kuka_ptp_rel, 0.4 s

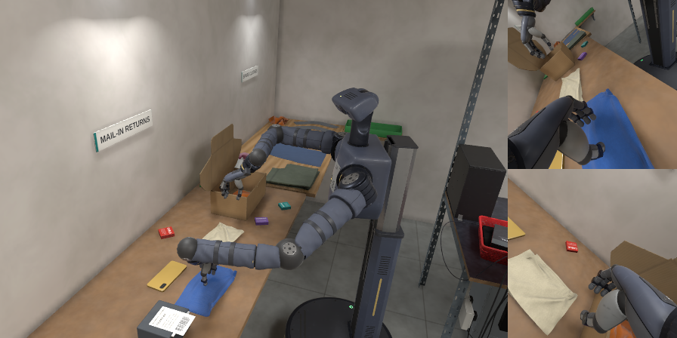R joints 89 23 -90 106 51 -90 91, 547 -29 973, 2 0 -100, 99 -13 2, 40, tips 15 19 124, 21 75 125, 4 74 125, -12 75 121, -27 76 110. L joints 56 43 -44 53 96 -97 -98, 563 351 849, 0 -2 -100, 19 98 -2, 43, tips 15 -17 124, 21 -76 125, 4 -76 126, -13 -77 122, -28 -78 109. Torso joints 674. Base. Camera 305 1367 1742, 10 -91 -41, -99 -12 3

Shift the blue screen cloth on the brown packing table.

R: GRIP(40.4)
L: PTP_REL {A1 -1.15, A2 -1.27, A3 -0.19, A4 -3.16, A5 -0.93, A6 1.40, A7 -3.04}
L: GRIP(43.7)
